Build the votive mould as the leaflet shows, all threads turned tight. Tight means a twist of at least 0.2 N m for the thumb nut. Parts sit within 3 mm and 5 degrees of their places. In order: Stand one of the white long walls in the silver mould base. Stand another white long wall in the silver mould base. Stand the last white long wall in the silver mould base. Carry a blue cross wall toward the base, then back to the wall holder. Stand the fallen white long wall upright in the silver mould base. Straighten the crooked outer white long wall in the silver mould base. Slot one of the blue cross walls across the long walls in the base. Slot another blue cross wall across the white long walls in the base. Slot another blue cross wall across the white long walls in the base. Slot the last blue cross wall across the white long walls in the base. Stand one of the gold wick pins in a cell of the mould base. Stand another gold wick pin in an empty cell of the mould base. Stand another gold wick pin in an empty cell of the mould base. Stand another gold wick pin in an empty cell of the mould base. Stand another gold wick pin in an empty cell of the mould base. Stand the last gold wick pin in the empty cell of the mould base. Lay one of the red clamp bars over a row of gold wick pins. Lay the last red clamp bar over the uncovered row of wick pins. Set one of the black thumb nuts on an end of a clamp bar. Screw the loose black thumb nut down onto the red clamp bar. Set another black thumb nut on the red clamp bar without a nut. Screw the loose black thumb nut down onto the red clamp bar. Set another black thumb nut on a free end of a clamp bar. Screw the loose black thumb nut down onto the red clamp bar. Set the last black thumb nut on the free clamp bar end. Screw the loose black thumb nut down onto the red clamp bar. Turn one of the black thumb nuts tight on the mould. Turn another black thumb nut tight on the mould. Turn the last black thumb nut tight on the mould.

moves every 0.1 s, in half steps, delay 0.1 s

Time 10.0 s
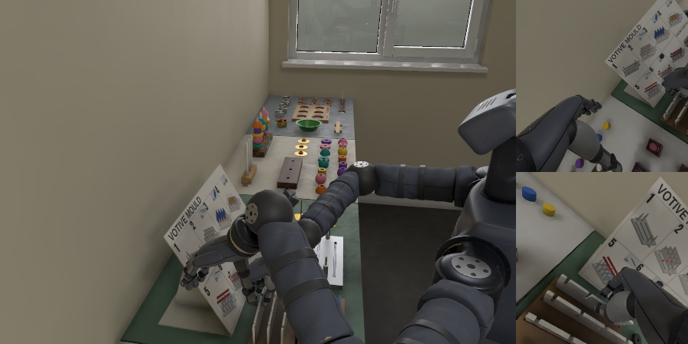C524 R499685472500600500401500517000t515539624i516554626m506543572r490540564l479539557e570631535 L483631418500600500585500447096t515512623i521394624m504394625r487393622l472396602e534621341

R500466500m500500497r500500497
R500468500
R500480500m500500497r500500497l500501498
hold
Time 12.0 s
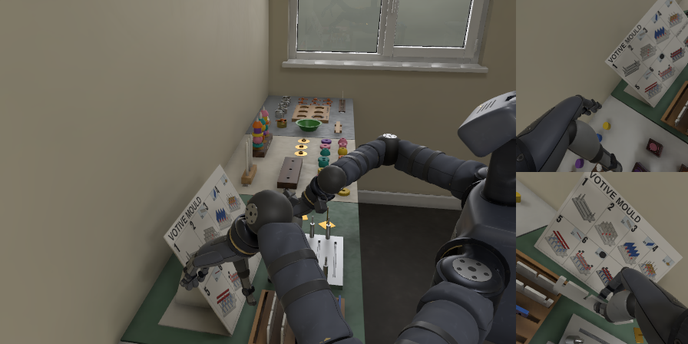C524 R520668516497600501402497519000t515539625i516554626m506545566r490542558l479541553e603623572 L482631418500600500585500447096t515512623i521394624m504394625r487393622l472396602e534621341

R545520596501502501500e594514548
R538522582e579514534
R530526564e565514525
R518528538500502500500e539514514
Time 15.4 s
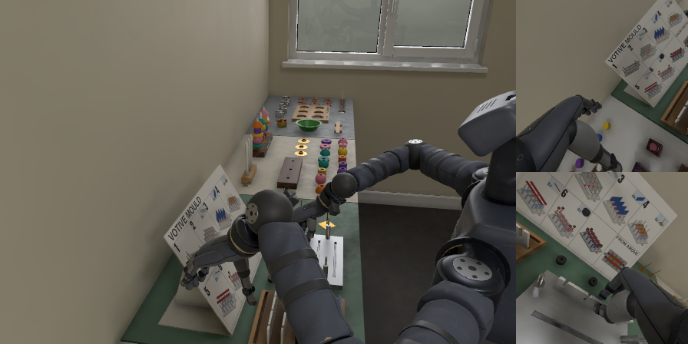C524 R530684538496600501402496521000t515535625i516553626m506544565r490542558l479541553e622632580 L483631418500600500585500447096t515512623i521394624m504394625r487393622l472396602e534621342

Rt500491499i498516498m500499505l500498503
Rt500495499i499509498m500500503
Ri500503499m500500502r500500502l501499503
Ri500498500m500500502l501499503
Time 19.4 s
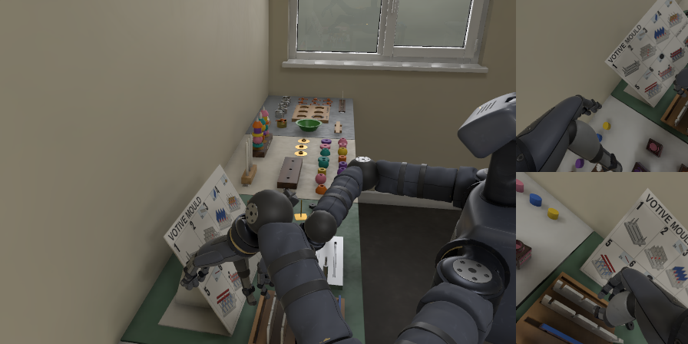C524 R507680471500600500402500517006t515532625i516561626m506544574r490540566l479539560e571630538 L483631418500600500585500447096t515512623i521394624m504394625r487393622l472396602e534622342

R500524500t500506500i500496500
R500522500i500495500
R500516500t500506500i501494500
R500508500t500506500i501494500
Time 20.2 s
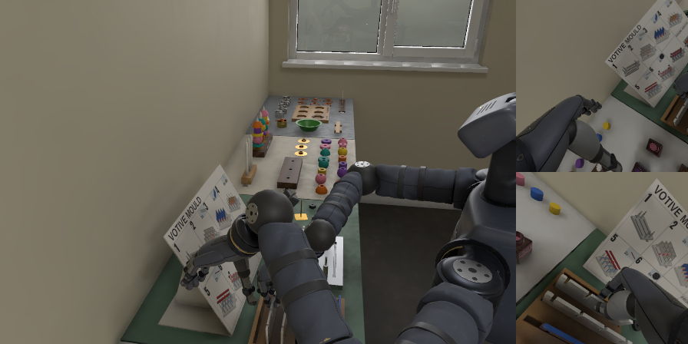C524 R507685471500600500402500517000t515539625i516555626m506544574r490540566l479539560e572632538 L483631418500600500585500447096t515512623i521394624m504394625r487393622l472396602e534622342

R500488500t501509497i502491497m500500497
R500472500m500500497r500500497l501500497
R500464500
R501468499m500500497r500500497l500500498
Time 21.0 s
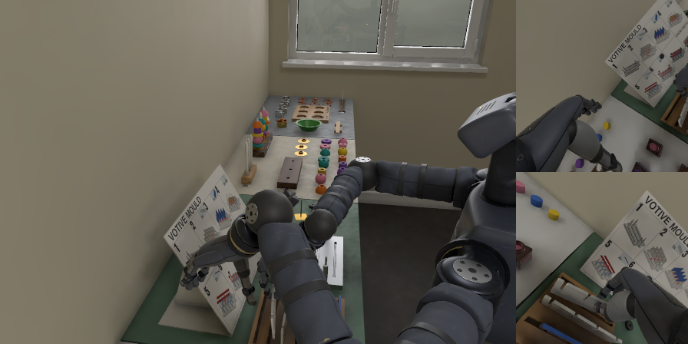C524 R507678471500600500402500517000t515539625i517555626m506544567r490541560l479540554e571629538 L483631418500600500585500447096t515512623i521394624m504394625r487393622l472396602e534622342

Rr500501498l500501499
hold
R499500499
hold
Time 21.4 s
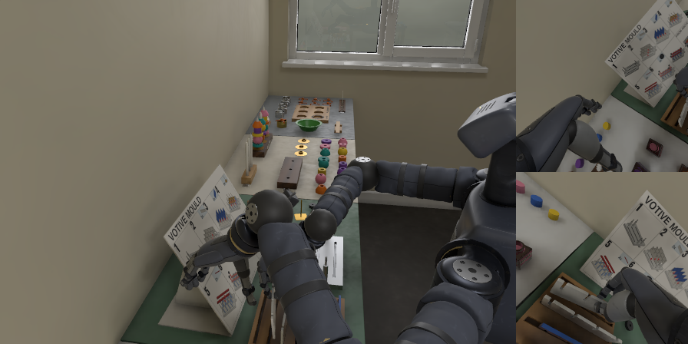C524 R507678471500600500402500517000t515539625i517555626m506544566r490542558l478541553e571629538 L483631418500600500585500447096t515512623i521394624m504394625r487393622l472396602e534622342

hold
hold
R501488501
R504472504e502480506
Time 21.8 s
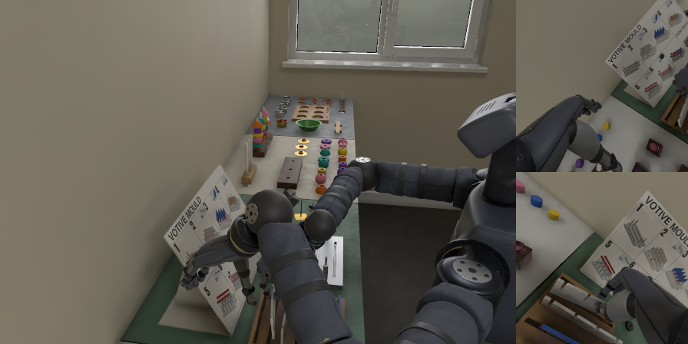C524 R507678471500600500402500517000t515539625i517555626m506544566r490542558l478541553e571629538 L483631418500600500585500447096t515512623i521394624m504394625r487393622l472396602e534622342

R512452519500502503500t502508498m500501499e507466520
R522442540
R534446566501504501500
R543454582501504501500
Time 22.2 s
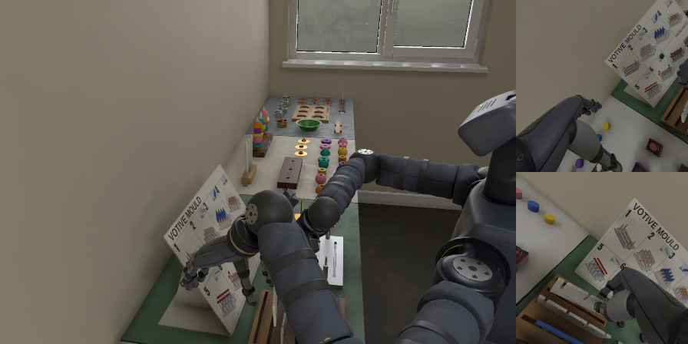C524 R510668476499600500402499518000t515539625i517555626m506545565r490542558l478541553e576622545 L483632418500600500585500447096t515512623i521394624m504394625r487393622l472396602e534621342

R549464591500504503500
R551472594500504503500e568488582
R553480595501504501500e572488575
R553484595501504501500e578490570
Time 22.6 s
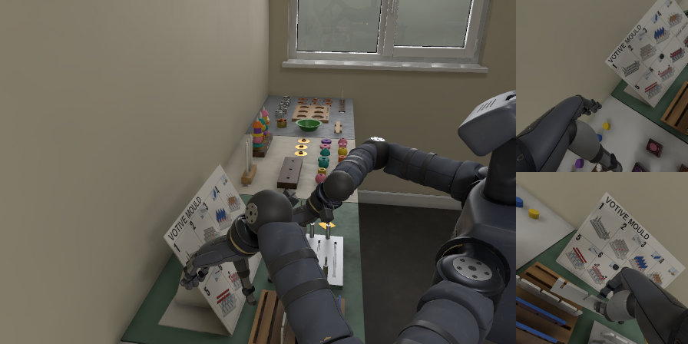C524 R521661496496600501402496522000t515539625i517555626m506545565r490542558l478541553e590620562 L483631418500600500585500447096t515512623i521394624m504394625r487393622l472396602e534621341

R553490595501504501500
R553494595501504501500
R553502595501504501500
R551510594501504501500
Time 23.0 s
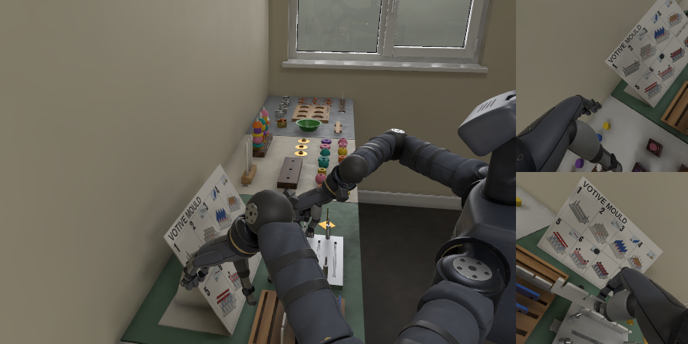C524 R532659516495600502403494525000t515539625i517555626m506545565r490542558l478541553e610621576 L483631418500600500585500447096t515512623i521394624m504394625r487393622l472396602e534621342

R546526588501504501500
R541542576500504503500e595524528
R529560554499504501500t503509497e570526518
R517568531500504500500e541532509
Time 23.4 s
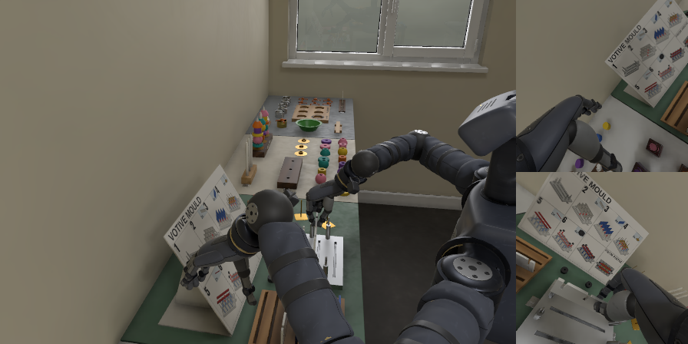C524 R542666533492600502404492527000t515539625i517555626m506545565r490542558l478541553e629626582 L483631418500600500585500447096t515512623i521394624m504394625r487393622l472396602e534621341

R506558510e517528504
R501540501501502501500e501518499
R500518500
hold
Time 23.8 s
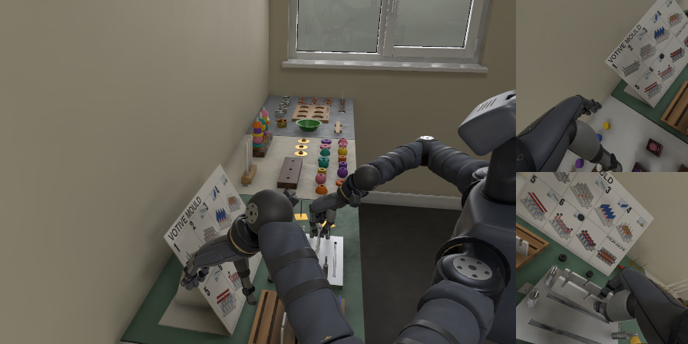C524 R543677536492600502405492529000t516540625i517555626m506545565r490542558l478541553e631631582 L483632418500600500585500447096t515512623i521394624m504394625r487393622l472396602e534622342

hold
hold
R499506501501498499500
R499512501504496499500
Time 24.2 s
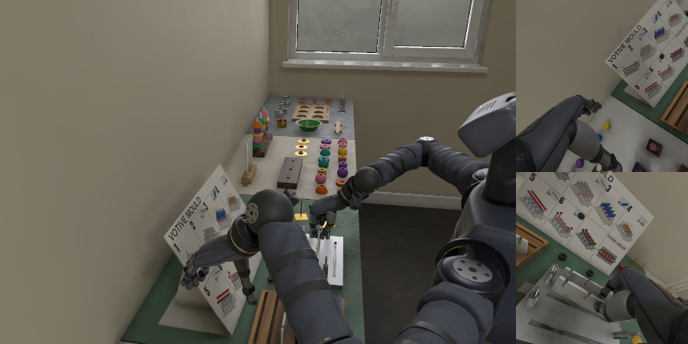C524 R543677536492600502405492529000t516540625i517555626m506545565r490542558l478541553e631631582 L483631418500600500585500447096t515512623i521394624m504394625r487393622l472396602e534622342

R500516500506494498500
R501518499506494498500
R500516500504496499500
R499512499
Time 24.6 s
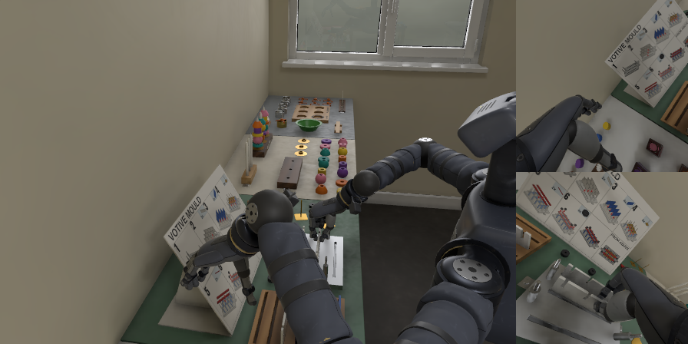C524 R543680536494600506403492525000t516540625i517555626m506545565r490542558l478541553e630632582 L483631418500600500585500447096t515512623i521394624m504394625r487393622l472396602e534622342

R499510499
R501508499
R501506499
R500504500
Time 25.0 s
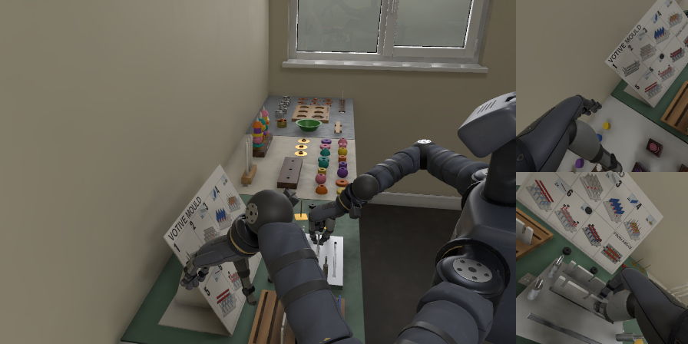C524 R543682536494600506403492525000t516540625i517555626m506545565r490542558l478541553e630633582 L483631418500600500585500447096t515512623i521394624m504394625r487393622l472396602e534622342

R500504500497500500500
R500504500
R501504501497500500500
R501506501497500500500
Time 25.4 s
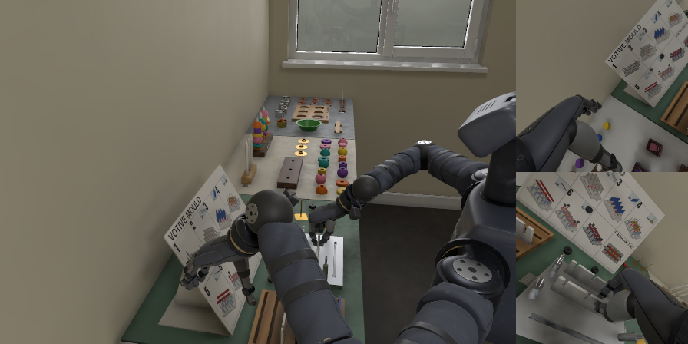C524 R543683536494600505403492525000t516540625i517555626m506545565r490542558l478541553e630634582 L483631418500600500585500447096t515512623i521394624m504394625r487393622l472396602e534622342

R501506501
R500506500499500501500
R500504500
hold
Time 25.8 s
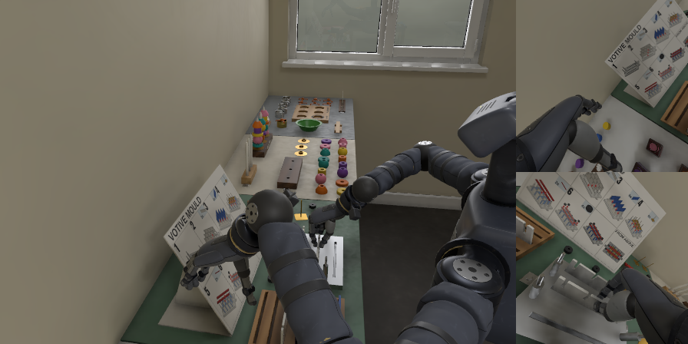C524 R543685536493600504403492525000t516540625i517555626m506545565r490542558l478541553e631634582 L483631418500600500585500447096t515512623i521394624m504394625r487393622l472396602e534622342

hold
Rt501506498i500493498
Rt501502499i500498499
Rt500499500i500501500
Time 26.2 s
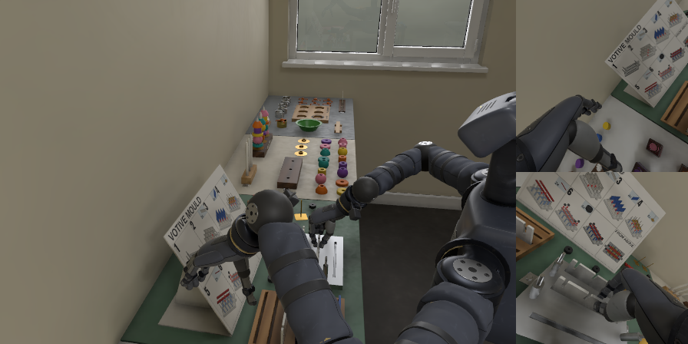C524 R543685536493600504403492525000t515539625i516555626m506545565r490542558l478541553e631634582 L483631418500600500585500447096t515512623i521394624m504394625r487393622l472396602e534622342

Rt500498500i500502500
Rt500497500i500503500
Rt501496500i500504500
R500498500t500491500i499509500m500499503r500500502l500499502
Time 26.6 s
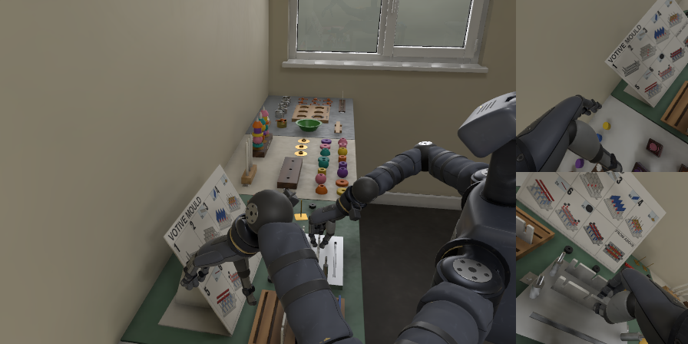C524 R543685536493600504403492525000t516536625i517558626m506545565r490542558l478541553e631634582 L483631418500600500585500447096t515512623i521394624m504394625r487393622l472396602e534622342

Ri499507500m500499504l500498503
Rm500500503r500499506l500499502
Rm500500502l500500502
Rm500500502r500499505l501500502
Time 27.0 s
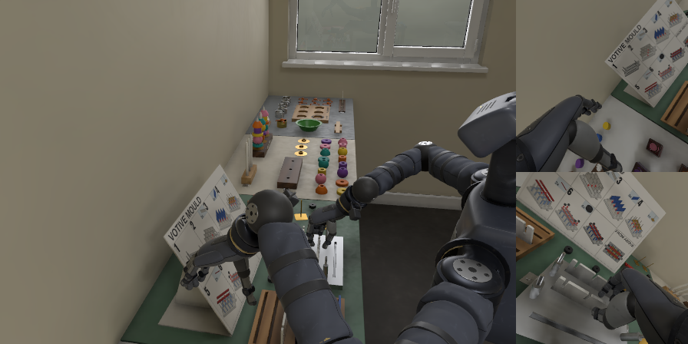C524 R543685536493600504403492525011t515529625i516565626m506544569r490541563l478540556e631634582 L483631418500600500585500447096t515512623i521394624m504394625r487393622l472396602e534622342

Rm500500502r500500502
Rm500500502r500500502l500500502
Rm500500502l500500502
R500496500m500500502
R500486500m500500502
R500474500t500504500i500496500m500500502l500500501
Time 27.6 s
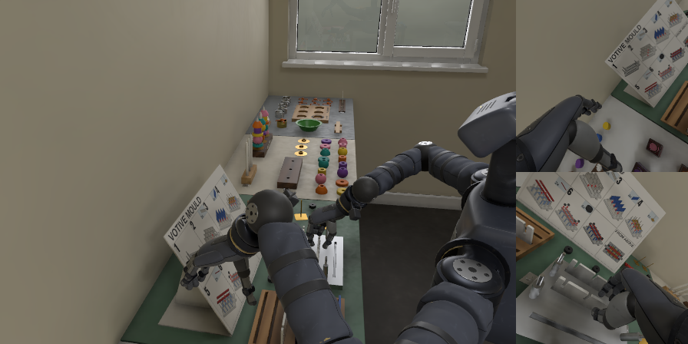C524 R543684536493600504403492525011t515528625i516565626m506544572r490540566l478539559e631634582 L483631418500600500585500447096t515512623i521394624m504394625r487393622l472396602e534622342

R500458497t500505499i500494499m500500501r500500499l501500500
R496450490499498499500t500503500i500497500m500500501r499500500l500500501
R486454467e461470492
R475466442500498497500e433478485
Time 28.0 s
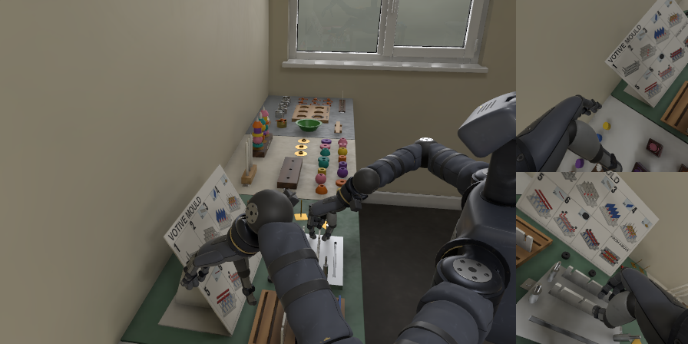C524 R543675534493600503403493524005t515532624i516561626m506544574r490540566l479539559e628629582 L483631418500600500585500447096t515512623i521394624m504394625r487393622l472396602e534622342

R465478419500498497500e409490474
R462488406497498497500r501500500e399496462
R460494401497498497500e396494453
R460498401500496497500 Le500502500
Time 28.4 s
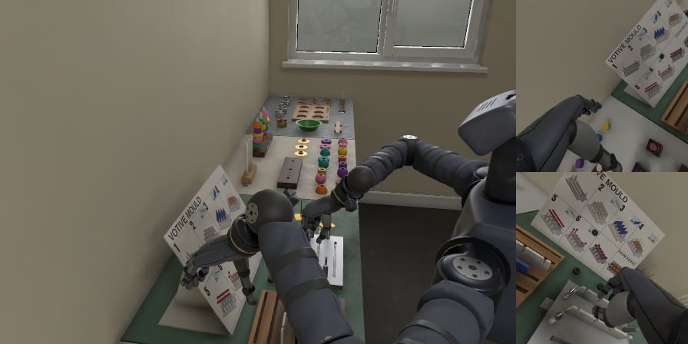C524 R535671517495600502403495523006t515532625i516562626m506544574r490540566l478539560e607627574 L483631418500600500585500447096t515512623i521394624m504394625r487393622l472396602e534622342

R459500400500496497500
R459502400499498499500
R460508401497498497500
R459506403
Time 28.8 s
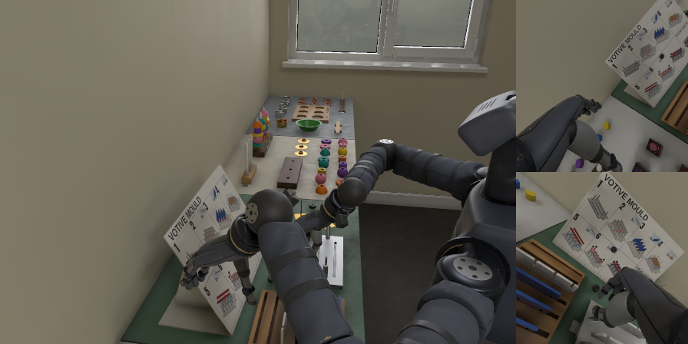C524 R526671496498600502402497521006t515532625i516562626m506544574r490540566l478539560e587627560 L483631418500600500585500447096t515512623i521394624m504394625r487393622l472396602e534621342

R459510403499496499500
R462514406499496499500
R469518420499498499500e457508434
R478522442e470506449
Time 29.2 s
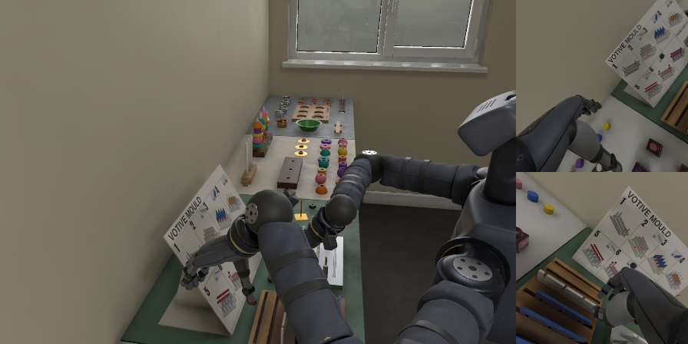C524 R517674475500600501402500518006t515532625i516562626m506544574r490540566l478539560e574629543 L483631418500600500585500447096t515512623i521394624m504394625r487393622l472396602e534621342

R488524468
R496524490500498500500
R500514500
hold
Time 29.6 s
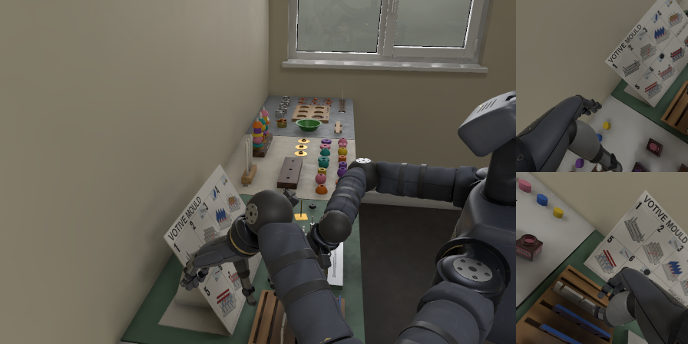C524 R515679469500600501402500518006t515532625i516562626m506544574r490540566l478539560e572631539 L483631418500600500585500447096t515512623i521394624m504394625r487393622l472396602e534621342

hold
hold
R500512500497500500500
R500522500t499505500i500494500
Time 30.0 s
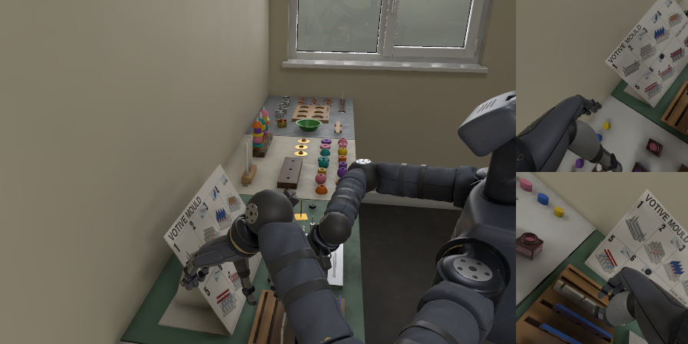C524 R515680469500600500402500518006t515532625i516562626m506544574r490540566l478539560e573632540 L483631418500600500585500447096t515512623i521394624m504394625r487393622l472396602e534621342

R501528501t500506500i501493500
R500526500t500506500i501492500
R500516500t500506500i501493499
Rt500506500
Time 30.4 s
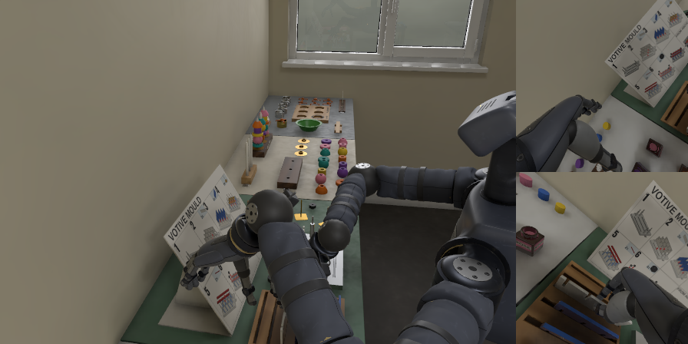C524 R515685469500600499402500518000t515537625i516555626m506544574r490540566l478539560e573635540 L483631418500600500585500447096t515512623i521394624m504394625r487393622l472396602e534621342

Rt501505498i501494498r500500499l501500499
Rt501507497i501491497m500500497r500500497l501500497
R500498500
R500486500m500500497r500500497l500500497
